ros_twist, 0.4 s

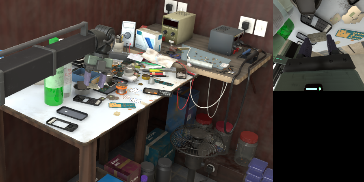R 800 87 81, -29 -3 -96, 78 -58 -22, 46. Base. Camera -282 -785 709, 77 48 -42, 56 -82 9

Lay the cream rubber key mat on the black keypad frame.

twist: {linear: {x: -0.018, y: 0.017, z: 0.004}, angular: {x: -0.53, y: -0.04, z: -1.21}}
gripper: {position: 0.043}
cmd_vel: {linear: {x: 0.000, y: 0.000}, angular: {z: 0.000}}
